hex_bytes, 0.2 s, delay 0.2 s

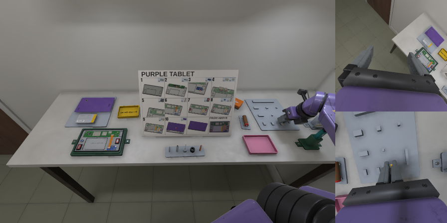R 567 570 497, -1 91 41, 100 0 2, 9. L -548 248 111, -41 77 49, 77 0 64, 94. Base. Head -26 46. Camera 600, 0 72 70, 100 0 0

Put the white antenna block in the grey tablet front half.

8417BF714800800800EB4800800800800800800000800800800800800
